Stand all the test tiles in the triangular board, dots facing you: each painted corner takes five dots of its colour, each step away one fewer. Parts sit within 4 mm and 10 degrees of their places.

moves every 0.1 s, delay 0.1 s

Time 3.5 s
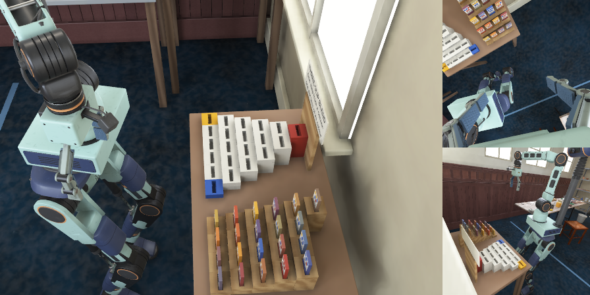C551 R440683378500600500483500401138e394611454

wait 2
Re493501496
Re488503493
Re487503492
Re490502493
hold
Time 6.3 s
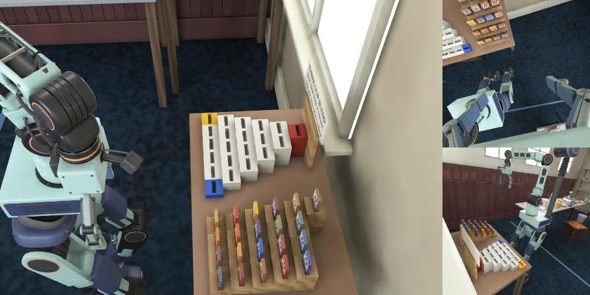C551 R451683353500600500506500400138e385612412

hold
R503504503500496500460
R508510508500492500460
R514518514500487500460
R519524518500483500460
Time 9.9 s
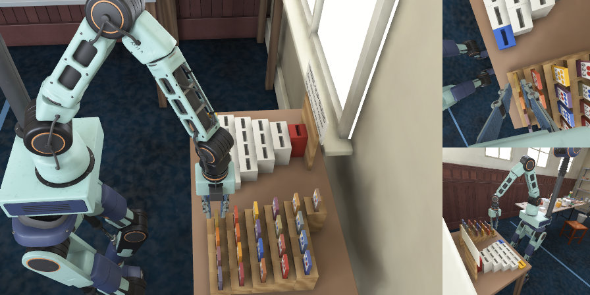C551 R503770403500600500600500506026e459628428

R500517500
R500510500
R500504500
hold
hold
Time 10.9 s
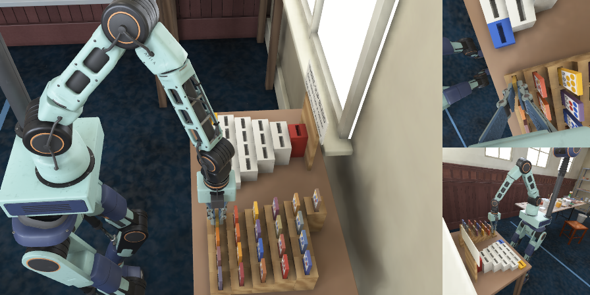C551 R504775403500600499600500506008e463631427

hold
R500499500
R500494500
R500486500
R500475500
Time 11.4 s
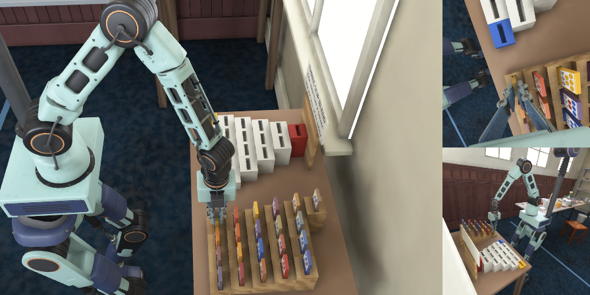C551 R504772403500600499600500506008e460629428

R500466501
R500466510
R499473520e477488514
R498482533e481491518
R497488545e482493518
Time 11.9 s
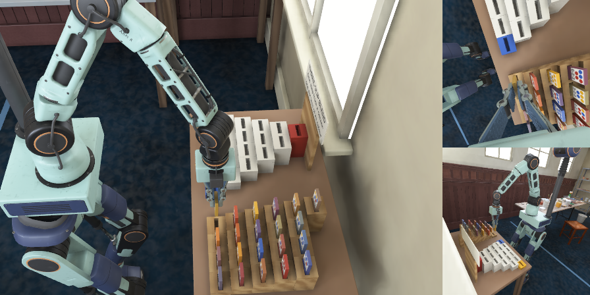C551 R503757411501600499600499506008e448621433

R497492551e485495518
R497495552e487498518
R497497551e490500518
R497498550e492501517
R497499551e493502517
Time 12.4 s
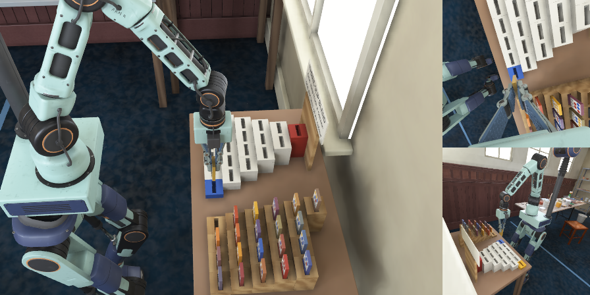C551 R501754440501600499600500506008e440620443

R497500552e494504518
R497501552e496505519
R497501551501501501500e497506520
R498502551e498508522
R498504551501500500500e498509522
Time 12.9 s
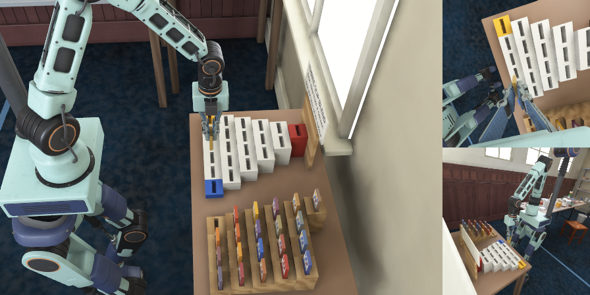C551 R499755468500600499600501505008e438623455

R497507551e499510523
R497509548e501512523
R498514537e503513520
R499517527e505513517
R499516514
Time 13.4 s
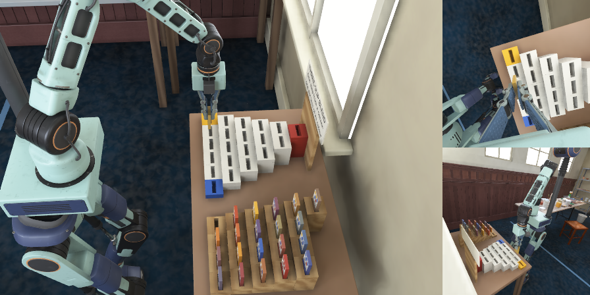C551 R497761491500600499600500506008e438630467

R500513504
R500508500
R500503500
hold
R500500499
hold
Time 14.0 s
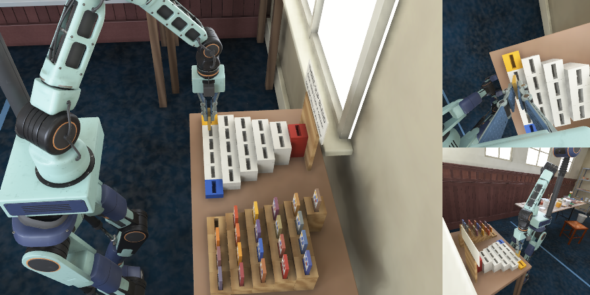C551 R497765492500600500600500506008e440632469

hold
R502507500500500499500
R503514501500500498500
R502518501
R500518500500500499500
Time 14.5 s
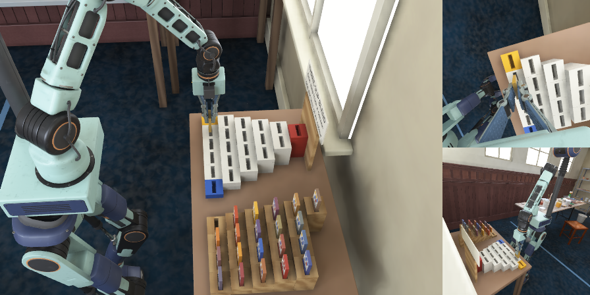C551 R498769492502600500600498506008e442635471

R500515499
R500511500
R500506500
hold
hold
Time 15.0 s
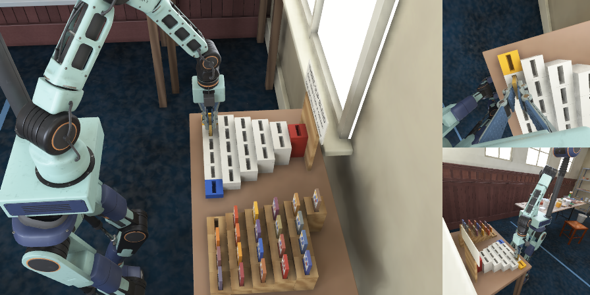C551 R498775492502600500600498506008e444637472

R500500500500500500518
hold
hold
hold
hold
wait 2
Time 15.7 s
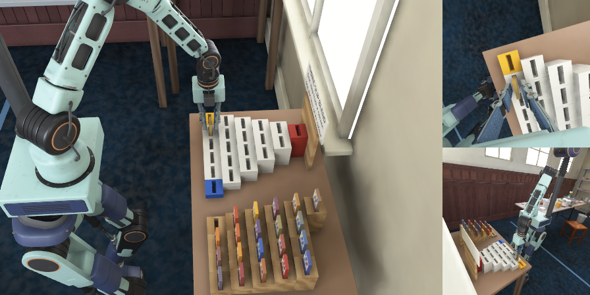C551 R498775492502600500600498506026e444637472

hold
R500497500
R500490500
R500480499
R500472496
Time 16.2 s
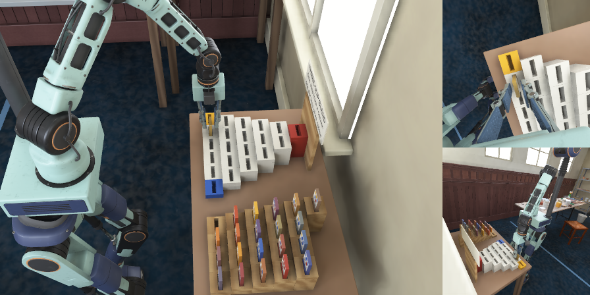C551 R498769492502600500600498506026e442635470

R503471486e488484486
R506477470e494485481
R509483457e501486476
R511487450500500501500e505488475
R511489447e506490475
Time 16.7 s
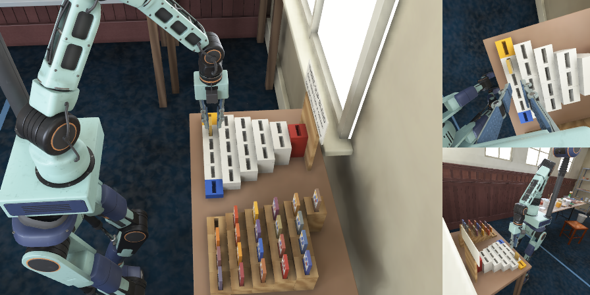C551 R502759474502600500600498506026e440626459

R511491447e506492476
R511493447e507494478
R511494446e508496478
R510495447e509497479
R511495448e510499480
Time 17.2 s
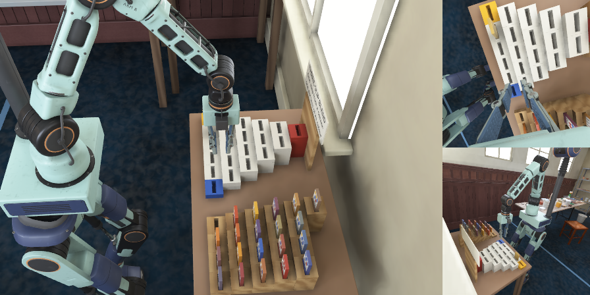C551 R508755445501600500600499506026e444623446

R511496447500500501500e511501481
R511497448e513502481
R511499446e514503481
R511501446
R510505452
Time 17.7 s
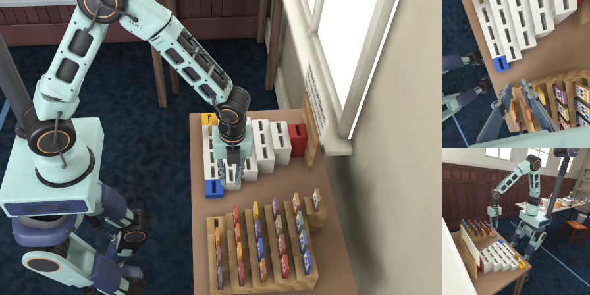C551 R514754416500600501600500506026e452624435

R508511461
R506515473
R503516488
R501512498
R500506501
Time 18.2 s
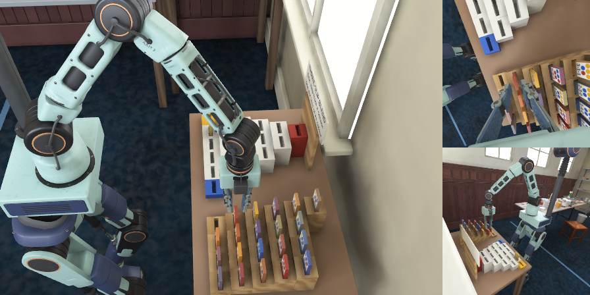C551 R517761404500600500600500506026e460629430

R500502500
hold
hold
R499507500
R499514500499500500500
R500520500
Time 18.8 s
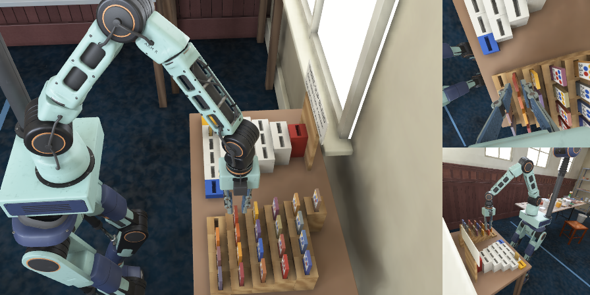C551 R517763404500600500600500506026e462630430

R500520500e512511502
R500516499
R500509500
hold
hold
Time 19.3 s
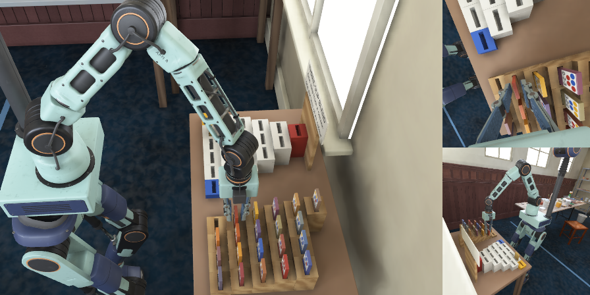C551 R517771404500600499600500506026e466634430

hold
R500500501500500500474
hold
R500500500
hold
hold
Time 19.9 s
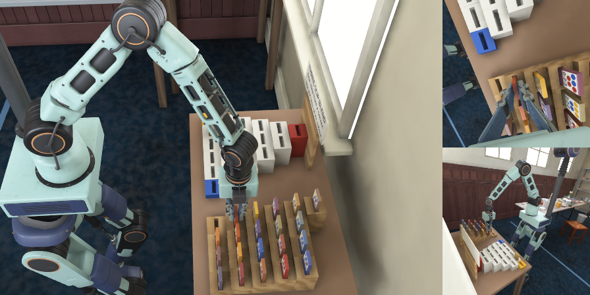C551 R517771404500600499600500506008e466634430

hold
R500496500
R500489500
R500479500
R500468500
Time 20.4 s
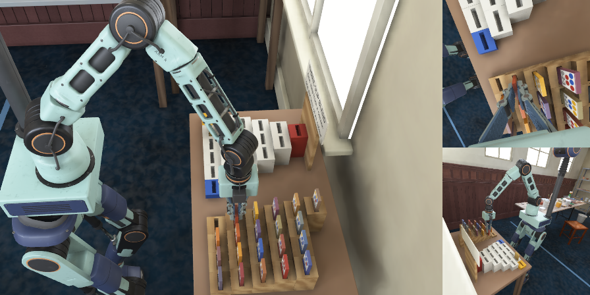C551 R517768404500600499600500506008e463631431

R504464507
R509468519
R516476532
R520482541e497502521
R523485547e501505522
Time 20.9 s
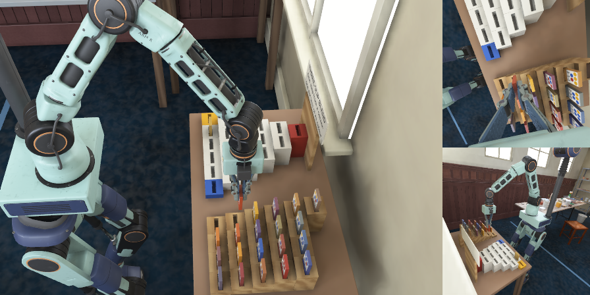C551 R522752414500600499600500506008e456627437

R523488549e503507521
R523490548e505509519
R523491547501500500500e507511518
R524492548e508513518
R524493548e509514518
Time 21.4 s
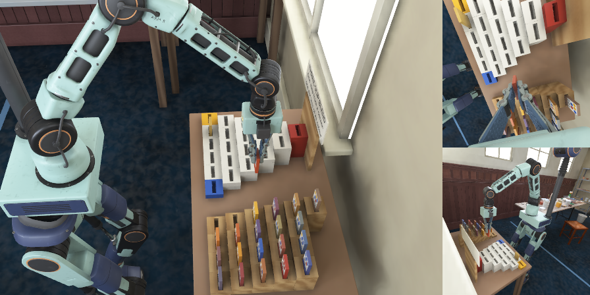C551 R534745441499600499600501506008e458633448

R523494548e510516518
R524494549e512519518
R524497548e513523518
R524499548e515526517
R521503543e515527515
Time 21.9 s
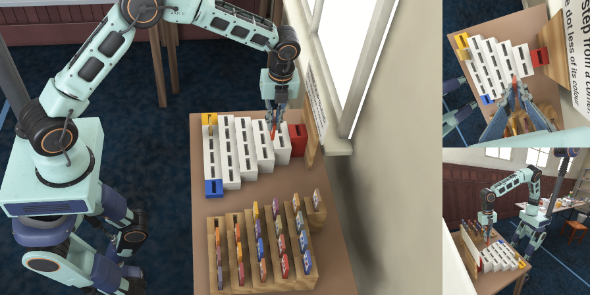C551 R547743468499600499600501506008e465645458

R518508536e515526512
R512513524e511520508
R506515511e506512504
R501512502e502505502
R500506499501500500500
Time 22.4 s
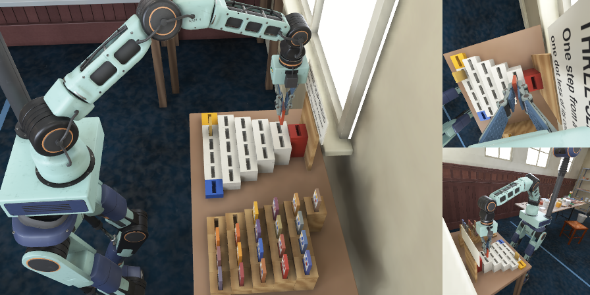C551 R553749482500600499600500506008e471655463

R500502499
hold
hold
hold
R499507499500500499500
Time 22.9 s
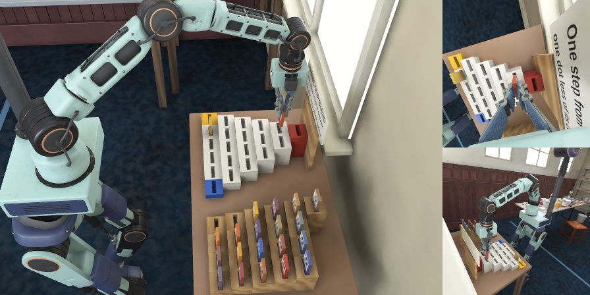C551 R553750481500600500600500506008e471655463

R498514499
R498517500500500499500
R499517500
R500515501
R500511500
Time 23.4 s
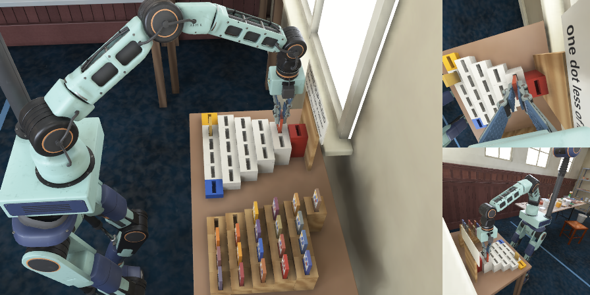C551 R552758481501600500600499506008e471656463

R500506500
hold
R500501500
hold
R500501500500500500518
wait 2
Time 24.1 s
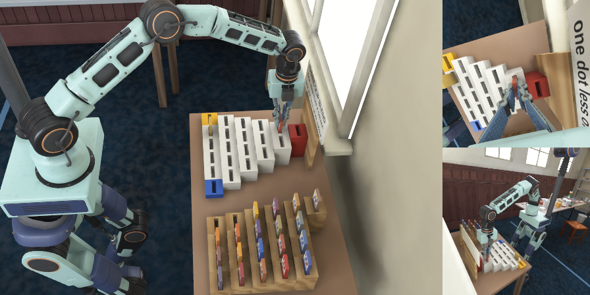C551 R552760481501600500600499506013e472657464

hold
R500498500
R500493500
R500485500
R499475498
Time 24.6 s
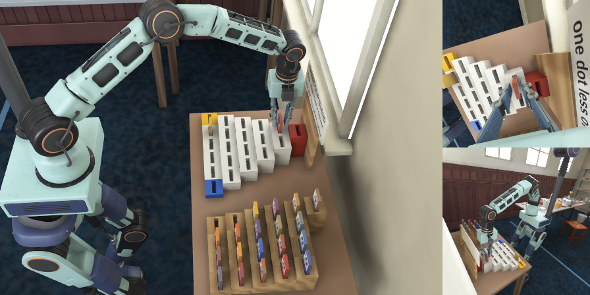C551 R552758481501600500600499506026e471656463

R498470493
R493476477e490480492
R489485462
R486492453
R484496448
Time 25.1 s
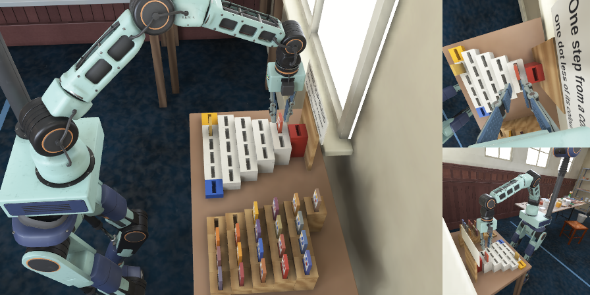C551 R549746469501600500600499506026e466644457

R483499446
R483500448e493483481
R483501447e494486482
R484502448
R484503447499500501500
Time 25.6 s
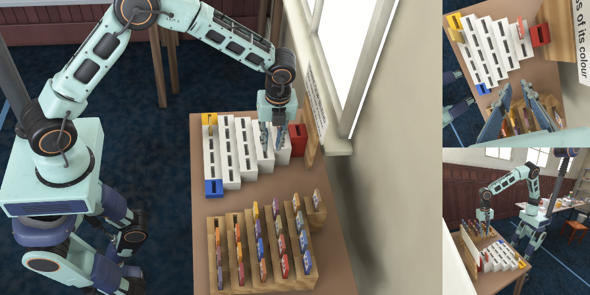C551 R540746440501600500600499506026e461634445

R484505447
R484507447
R485509450e502497481
R487513457e506501485
R490518467e508505488
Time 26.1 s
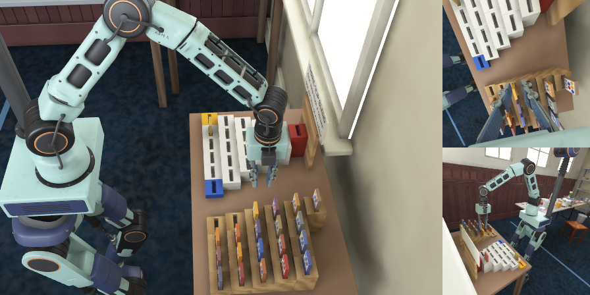C551 R532750411500600500600500506026e462631433

R495518482
R498516493
R500510500
R500504501
R500501501500500500500
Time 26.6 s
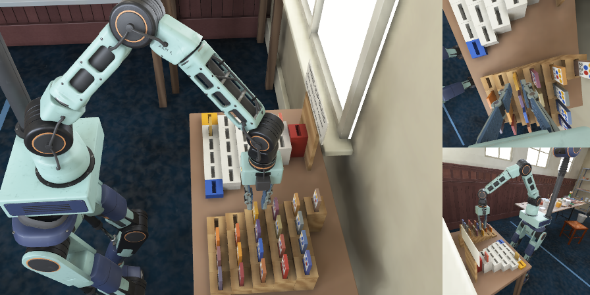C551 R530757404500600500600500506026e465634431

R500500500
hold
hold
R500507500
R500514501
R499519501
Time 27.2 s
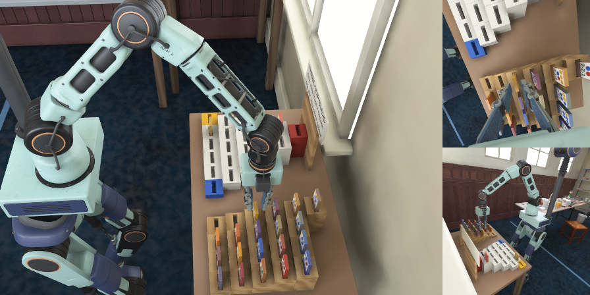C551 R530760405500600500600500506026e467635431

R499520500
R500515500
R500509500
R500503500
hold
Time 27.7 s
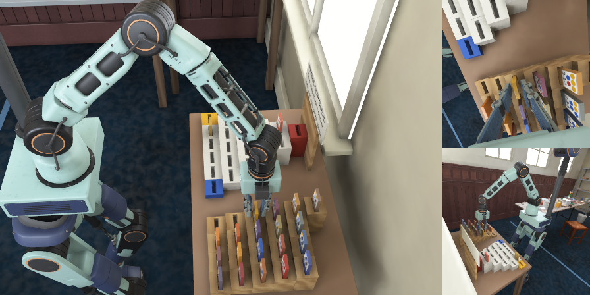C551 R530767405500600500600500506026e470638431

hold
R500500500500500500474
hold
hold
hold
hold
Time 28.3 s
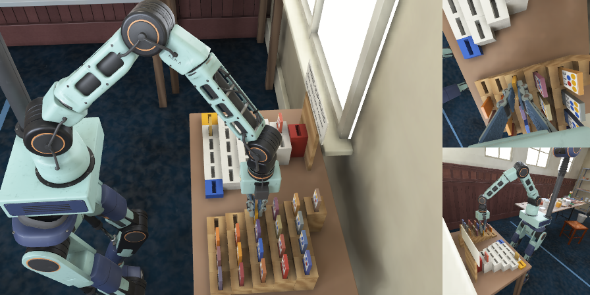C551 R530767405500600500600500506008e470638431

hold
R500496500
R500490500
R500479500
R500468500e486487505
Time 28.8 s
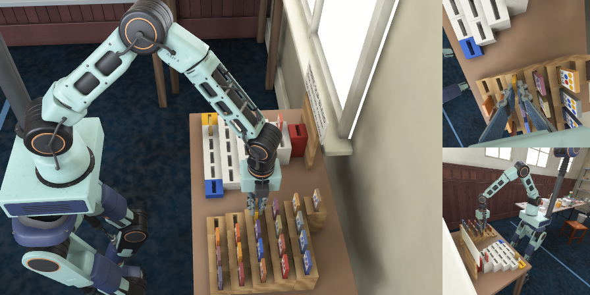C551 R530761405500600500600500506008e468636431

R498465507
R494471521
R489481534
R486486544
R485490549
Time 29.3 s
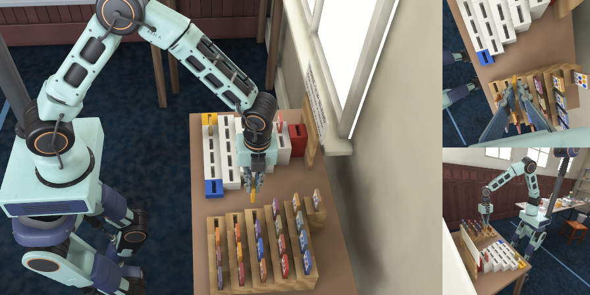C551 R526749418501600500600499506008e456627437

R484492551500499501500
R484494552e481493519
R483495552e482495519
R484496551e483496517
R484497551
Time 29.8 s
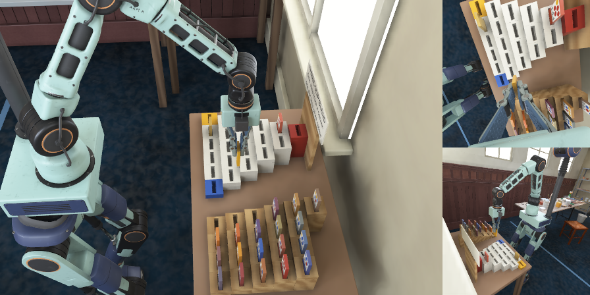C551 R517745446500600499600500507008e445624447

R484497552
R484497552
R484498552
R484499551
R484501552e491504520
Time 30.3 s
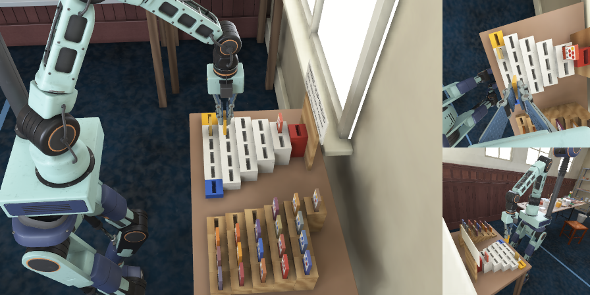C551 R507744475500600499600500507008e438623455

R485502551e492506522
R485505551e494508521
R484508550e495510521
R486515543e498512521
R490522531e503514519
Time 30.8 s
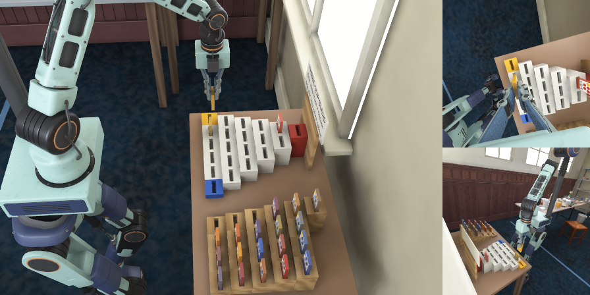C551 R499748501500600499600500507008e435628467

R495529517e507514516
R498534507e510515514
R500531501
R500523499
R500513499
